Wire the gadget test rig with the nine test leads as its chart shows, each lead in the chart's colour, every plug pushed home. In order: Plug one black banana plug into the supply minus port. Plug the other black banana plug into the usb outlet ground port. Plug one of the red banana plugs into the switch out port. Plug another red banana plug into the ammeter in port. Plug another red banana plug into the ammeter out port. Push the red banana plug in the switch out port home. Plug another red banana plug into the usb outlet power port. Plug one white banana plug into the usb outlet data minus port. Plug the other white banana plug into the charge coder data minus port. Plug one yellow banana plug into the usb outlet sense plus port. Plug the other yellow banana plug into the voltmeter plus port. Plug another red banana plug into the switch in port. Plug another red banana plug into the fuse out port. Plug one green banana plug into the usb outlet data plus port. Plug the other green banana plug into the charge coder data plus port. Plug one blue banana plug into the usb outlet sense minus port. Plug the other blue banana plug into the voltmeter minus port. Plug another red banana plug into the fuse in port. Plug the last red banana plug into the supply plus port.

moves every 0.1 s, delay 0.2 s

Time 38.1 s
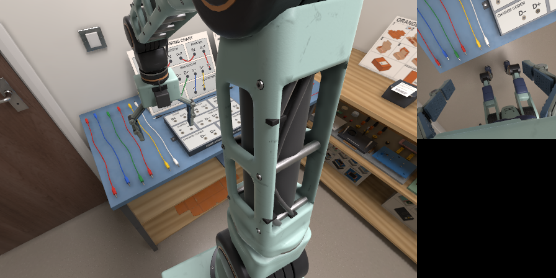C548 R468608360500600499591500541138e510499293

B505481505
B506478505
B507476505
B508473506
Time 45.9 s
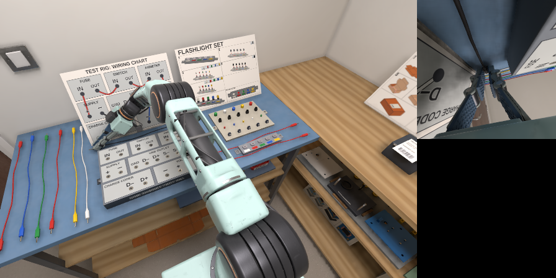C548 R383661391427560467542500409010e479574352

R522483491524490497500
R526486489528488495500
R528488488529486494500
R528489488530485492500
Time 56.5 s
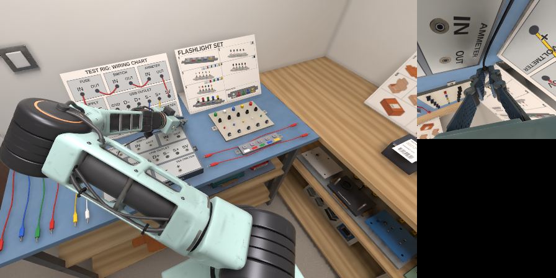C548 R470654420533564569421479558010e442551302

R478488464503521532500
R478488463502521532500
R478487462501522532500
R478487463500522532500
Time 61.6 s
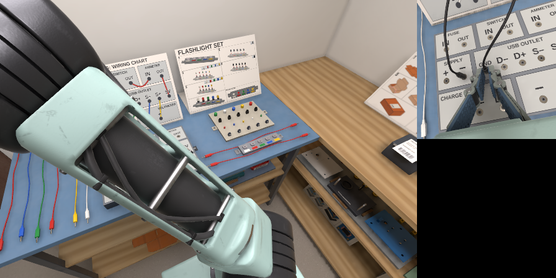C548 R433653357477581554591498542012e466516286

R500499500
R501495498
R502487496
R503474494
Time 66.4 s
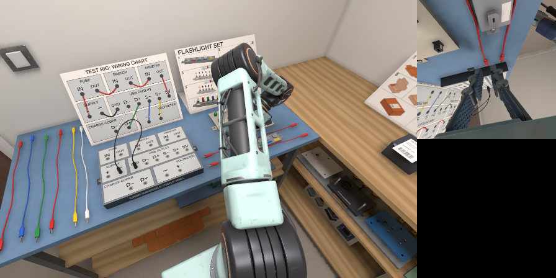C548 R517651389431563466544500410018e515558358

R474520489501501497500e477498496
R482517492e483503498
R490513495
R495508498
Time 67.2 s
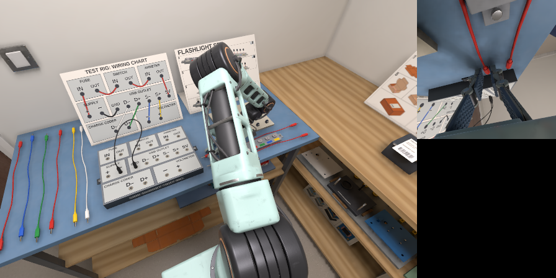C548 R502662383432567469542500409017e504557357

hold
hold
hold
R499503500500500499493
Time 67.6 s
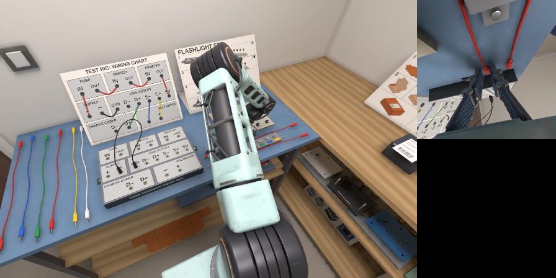C548 R502662383432567470541500409017e505557357

R499503499500500499494
R499503499500500499494
R499503500500500500495
hold
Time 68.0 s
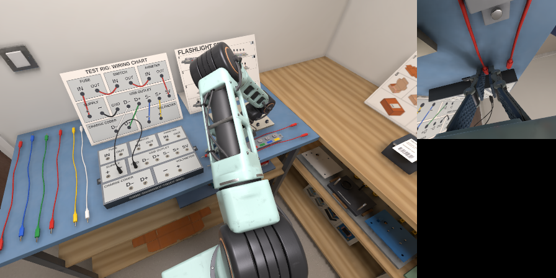C548 R502662383432567470541500409011e504557357

hold
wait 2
R499497499
R498491499501500499500
R493478497504498497500
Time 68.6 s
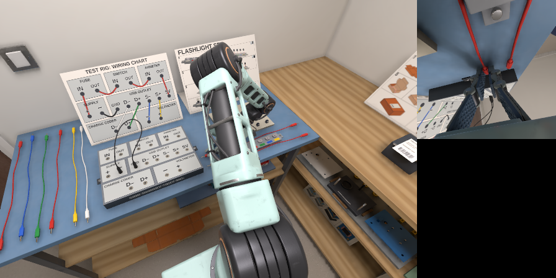C548 R502662383432567470541500409010e505557357

R486467494508497496500
R475459490514495493500e466445460
R466456487518493490500e459438443
R459453484520490488500e463435427
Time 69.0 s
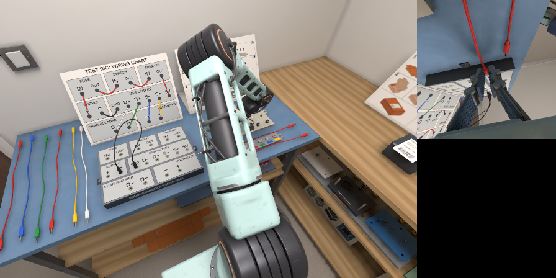C548 R499654381435571473543505410010e500546351

R458453483520489487500e475440419
R458453483519489488500e489448416
R457454483517488489500e512455420
R457454484515487490500e530462429
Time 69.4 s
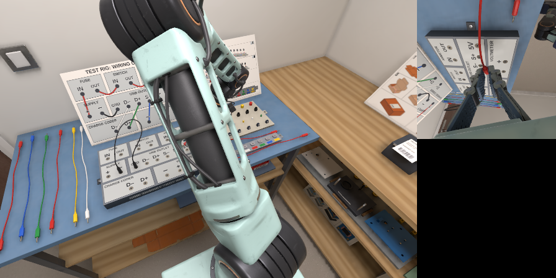C548 R482634375451587490556523420010e485518320

R459454485514488491500e540472444
R457454485514487492500e546479457
R456453484514487492500
R456454485514487491500
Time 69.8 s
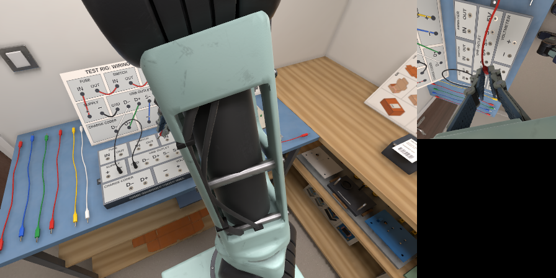C548 R461610367468594508575531441010e496501289

R460460488514487491500
R468477498515487491500
R477496510517486490500
R488519524519485488500
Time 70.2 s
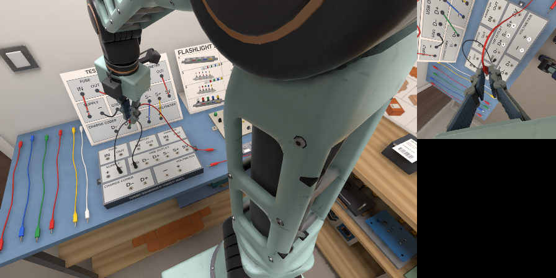C548 R445593361476595521587530462010e511497280

R498537535521486486500
R503548539521487486500
R505552537520489487500
R506555530517492488500
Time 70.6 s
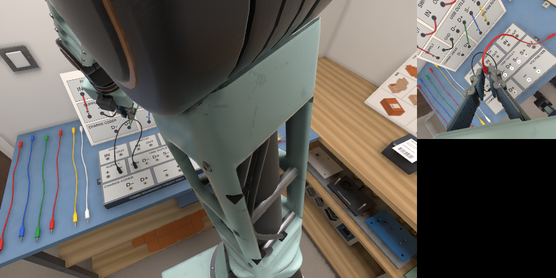C548 R439602372488588546598518492010e498499278

R504556520513494490500
R503553510509497494500
R503549503505498497500
R504542500503499498500
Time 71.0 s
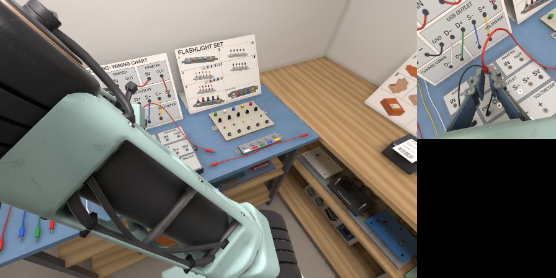C548 R440626384495577564600502506010e470512277

R504535500
R502525500
R501515500
R501508500
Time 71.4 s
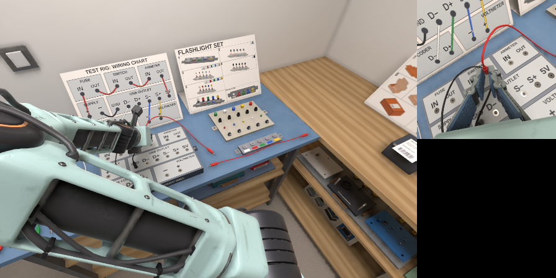C548 R440643384496574567600499507010e453527276

hold
hold
hold
R500501500
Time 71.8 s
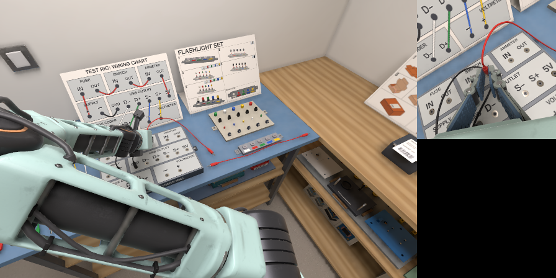C548 R440646384496574567600499507010e450530277

R500502500
R500504500
R500506500
R500508500
R500510500
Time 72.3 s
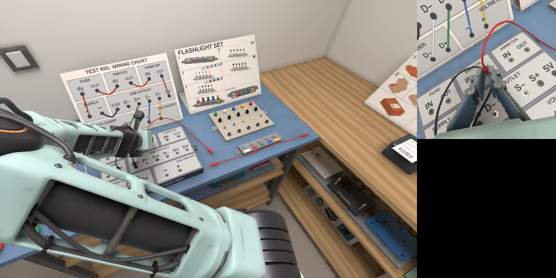C548 R440646384496574567600499507010e450531277

R500511499499500501500
R500513499
R500513499
R500513498498499499500
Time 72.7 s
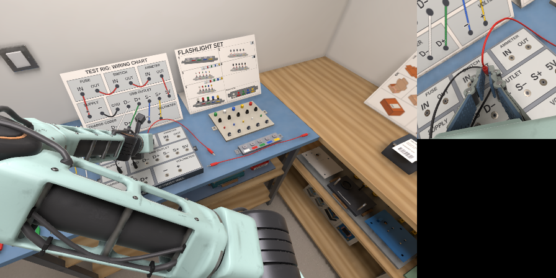C548 R440650384495574567600500507011e447533278

hold
R501510499497500499500
hold
hold
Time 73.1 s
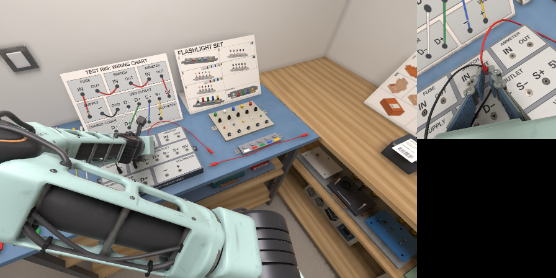C548 R440652384495574567600500508011e446535279

R501512499
R501514499
hold
hold
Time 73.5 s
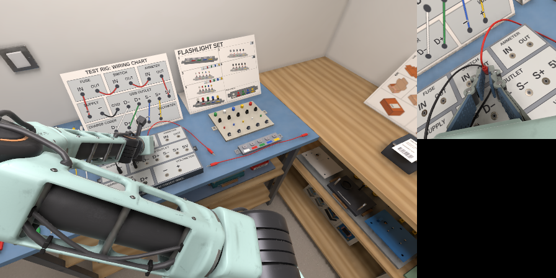C548 R440652385495574567600500507011e446535279

hold
R501507499
R501503499
R501501499
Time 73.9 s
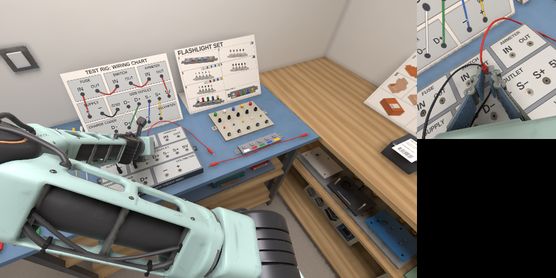C548 R440653385495574567600500507010e445536279

R501500499498500499510
hold
R500500499
R501500499
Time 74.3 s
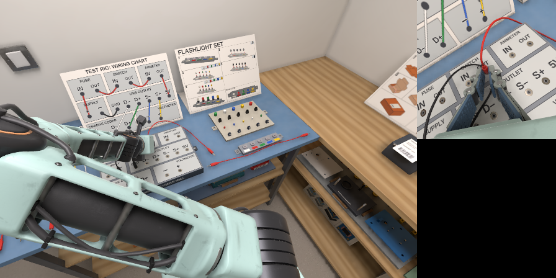C548 R440653384495575566600500507014e447534280

R501499499
R501495497
R501488495
R500474493
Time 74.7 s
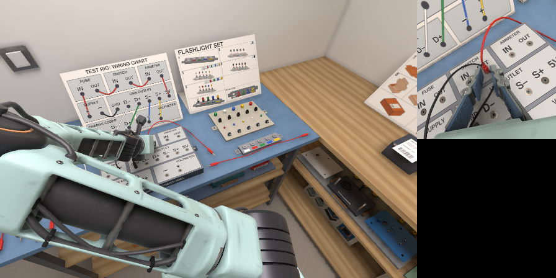C548 R440652384496576565600499507020e448533280

R500460492
R501448493499500500500
R502441496498500498497
R507445500495499496500
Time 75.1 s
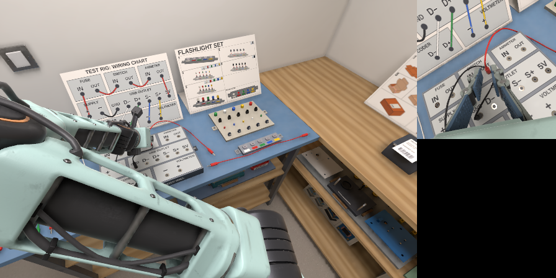C548 R441638380495576565600499508021e455525275

R515453505491498494500
R529471511486497491500
R540485515482496488500
R546497517479495487500
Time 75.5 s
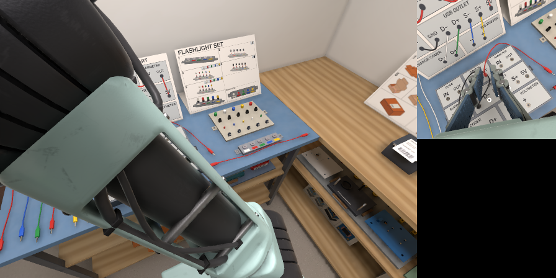C548 R444618380498581559599495510018e476508276

R548504517477494487500
R548507516476493488500
R548508516475492489500
R547508515475493490500
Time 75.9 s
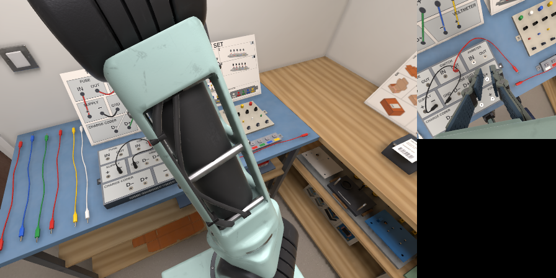C548 R463615387512594532596481521018e486506294

R545510514474493490500
R538516512474493491500
R530525509474493491500
R519535505474493492500
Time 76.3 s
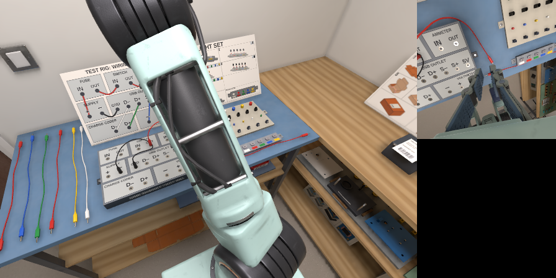C548 R485619394527596492588479542018e483517316

R510543502474494493500
R505544501476494494500
R503541500478495495500
R501531499483497496500
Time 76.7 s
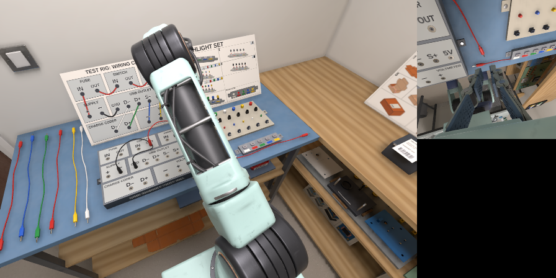C548 R493635396539582458582490557018e481543341

R501519499490498498500
R500509499496499499500
hold
R500500500500500500500
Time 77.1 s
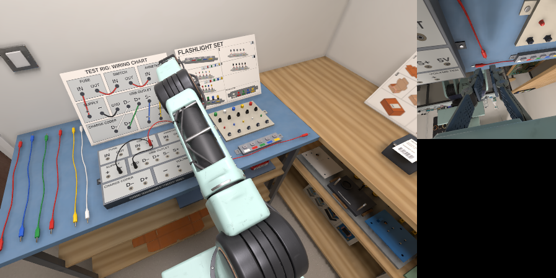C548 R494646396544570444579500562018e483570354

hold
R501501500
R502505498501500500500
R504510495
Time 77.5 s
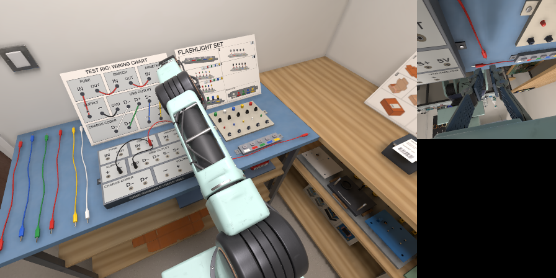C548 R494647396545569443578500562018e483572354

R506518491501500501500
R508525488502499502500
R509526488502499502500
R507523490
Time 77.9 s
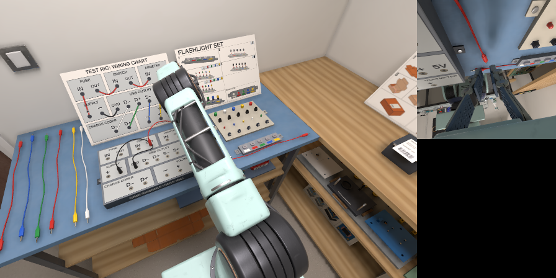C548 R496653393544570444579500562018e482569353

R505517494501500501500e495500497
R503511496e495500497
R501505498e498500499
R500503499e500500500
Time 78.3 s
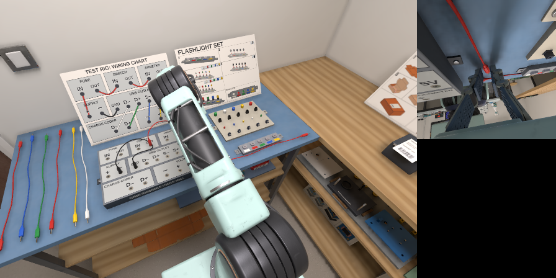C548 R499662389543572445578500562018e480567352

R500502500500500500491
R500502500500500500491
R500502500500500500491
R501501500500500500488
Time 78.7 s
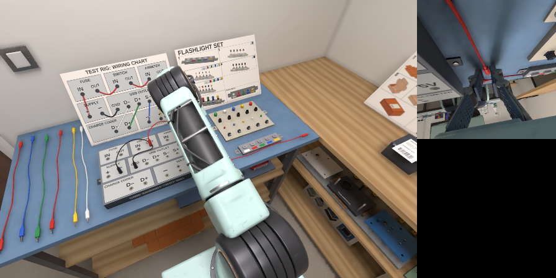C548 R499663389543572445578500562016e480567352

hold
hold
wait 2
R500497500
R500491500501500500500
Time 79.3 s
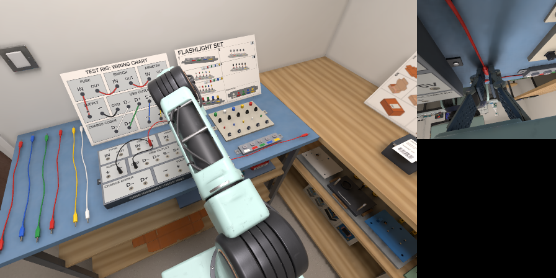C548 R499663389543572445578501562010e480567352

R497484500504500501500
R493480500507500503500
R488479500511501506500
R484481501516501508500
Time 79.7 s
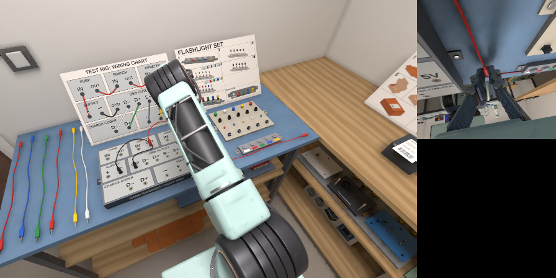C548 R499659388542574447578499562010e480563350

R480484501520502510500
R478486501521502511500
R477486502522502512500
R477486502522502512500
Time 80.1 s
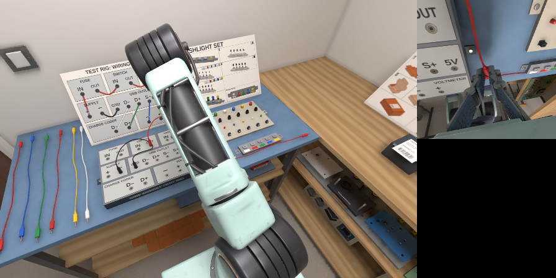C548 R492651389532588465580494560010e479542340

R477486502521503512500
R477487502521503512500
R477487502521502513500
R477486502521502514500
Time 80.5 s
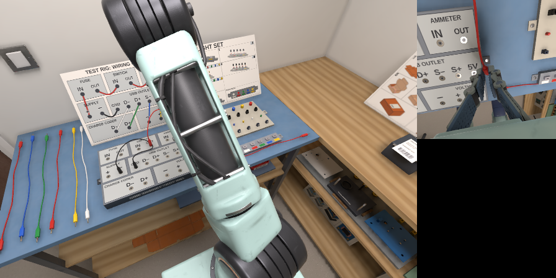C548 R482645390514599496583490554010e483522324

R477486502521502513500
R477486502520502513500
R477486502520502514500
R479486502520502514500
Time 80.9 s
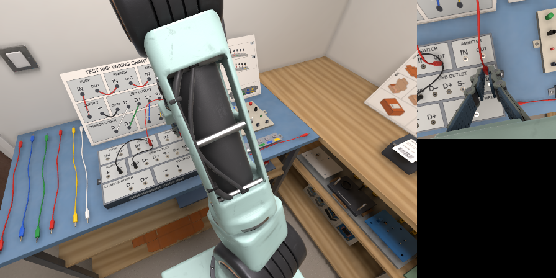C548 R470639390493595532588491547010e490510310

R480489502519502513500
R482494502517501512500
R485504502513501510500
R489514501508500507500
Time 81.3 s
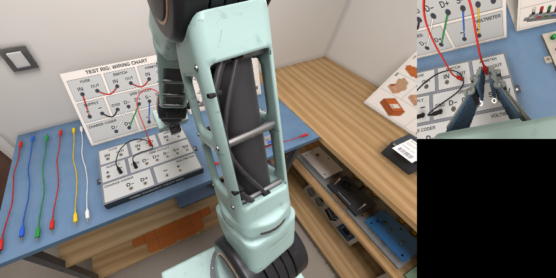C548 R461634391477578558591495542010e499506306

R494522500
R498526500501500501500
R500521500
R500513500
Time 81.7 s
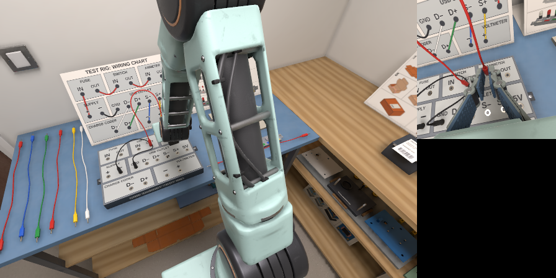C548 R458641391472570566591498541010e500510316

R500506500
hold
hold
hold
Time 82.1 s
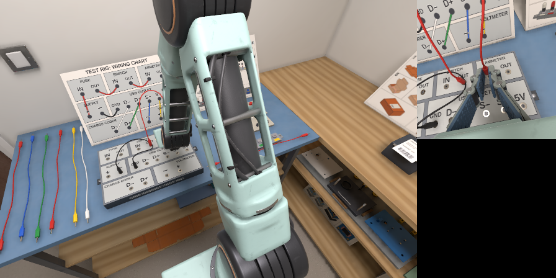C548 R458646391472570566591498541010e498514322

hold
hold
hold
hold
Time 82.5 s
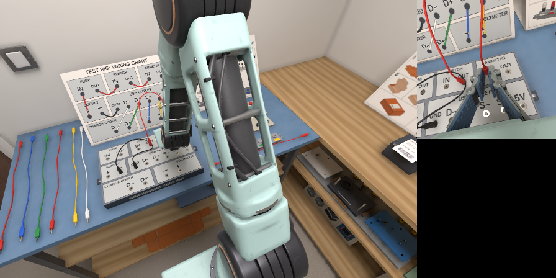C548 R458646391472570566591498541010e498514322

hold
hold
hold
hold
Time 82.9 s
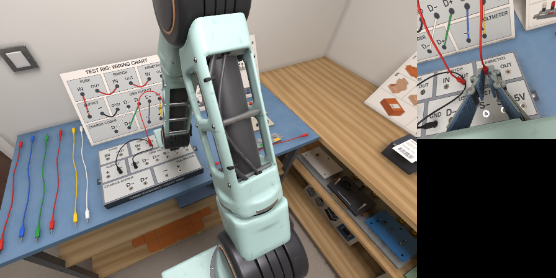C548 R458646391472570566591498541010e498514322

hold
R501502500501500501500
R501503500502499501500
R501505500
R500507500501500501500
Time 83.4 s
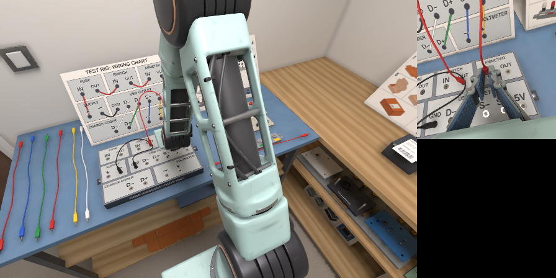C548 R458646391471569566591499541010e498515322

R500508500
R500510499500500500500
R500511499499500499500
R500513499498500499500
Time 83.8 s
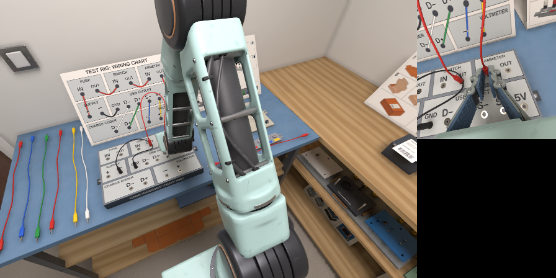C548 R458650391470567567591499542010e497517326

R501514499
R501513499497500499500
hold
R501509498
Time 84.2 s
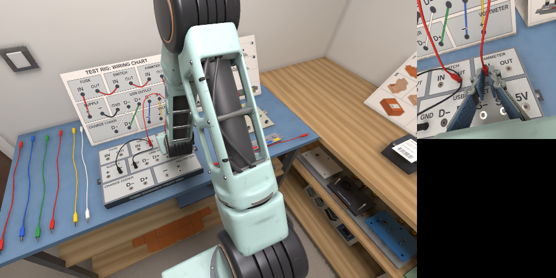C548 R458652392470567568591499542010e496520329

R501508498
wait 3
R501505498
R501502498
R501500498
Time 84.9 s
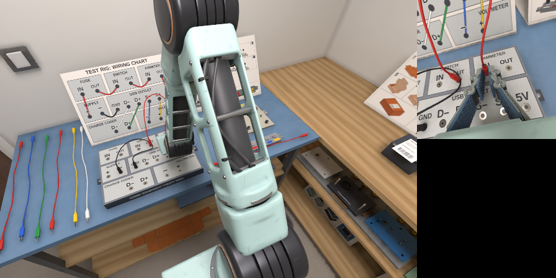C548 R458653392470567567591499542010e495521330

R501499498499500499510
hold
hold
hold
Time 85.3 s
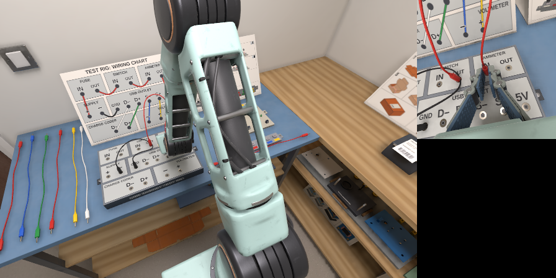C548 R458653391471569566591499542011e496520328

R500499500
R501494498
R502488496
R503475494
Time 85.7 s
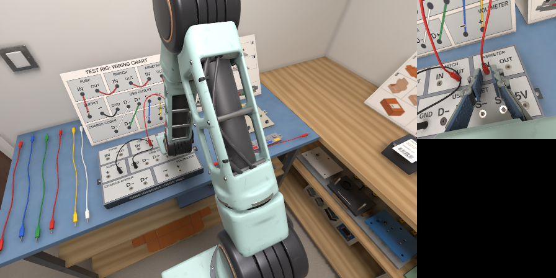C548 R458653391471569566591499542021e496519328

R504461492
R504447493499500501500
R503440495498501502500
R502436497496502504500
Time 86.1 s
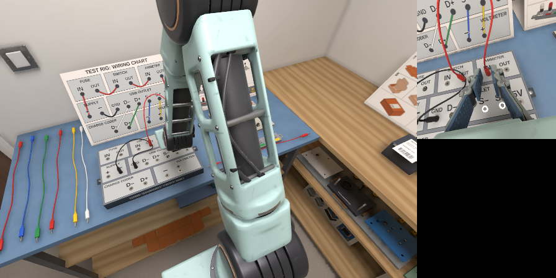C548 R459644389471569566591499542021e500511317

R500438498494503505497
R500459500494503505500
R500481501495502504500
R501492502496502503500
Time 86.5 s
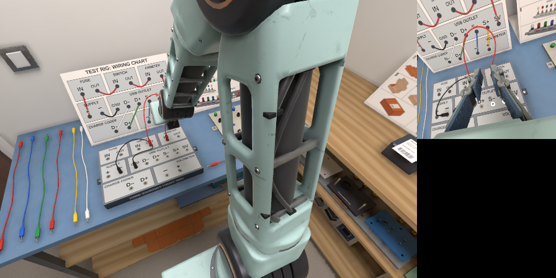C548 R460618387469571564592505540021e512499292

R500492501497502503500
R500492500497502503500e510500498
R501492500496502504500
R502491501496502504500
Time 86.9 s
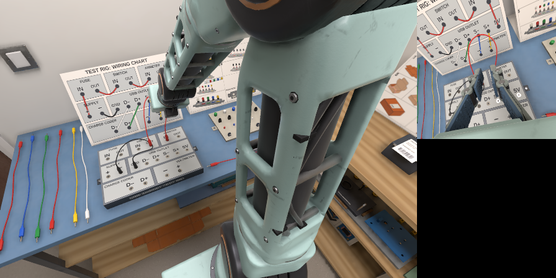C548 R460608387467574559593513535018e515498287

R501490500496502504500
R501491500497502503500
R501492500495502504500
R506494499487506510500
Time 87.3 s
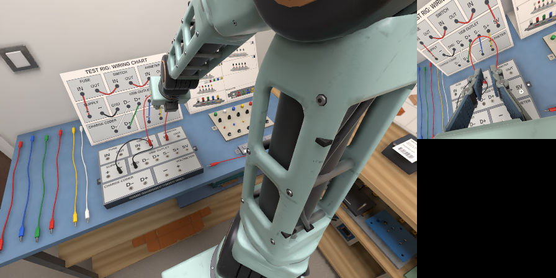C548 R461604387465575556593519532018e519498286

R514498498478511517500
R524509497473514519500
R533522495472515519500e534508532
R540532494471515517500
